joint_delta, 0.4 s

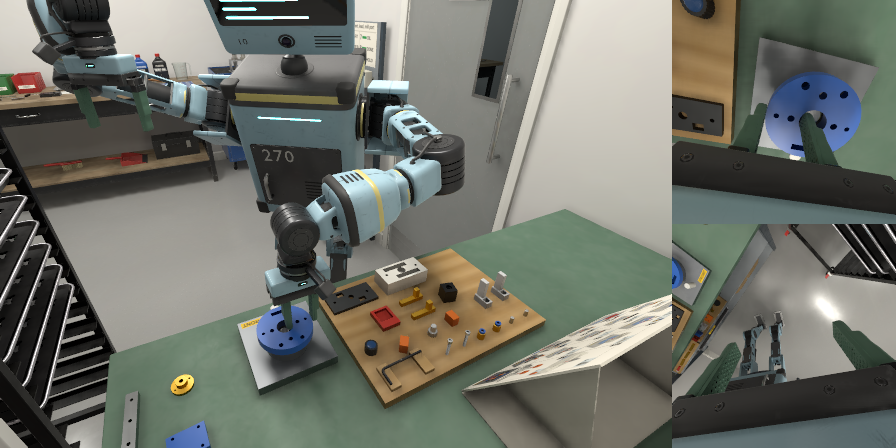R joints 138 47 -84 98 118 -115 58, 410 -257 410, 0 0 -100, 0 -100 0, 110. L joints 108 25 -102 82 -87 79 -86, 540 131 79, 1 0 -100, 60 -80 1, 41. Torso joints 480. Base. Camera 1008 296 603, -83 -16 -53, -19 98 0

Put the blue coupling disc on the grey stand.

R500500500501500500500500 L495501499501496494501490
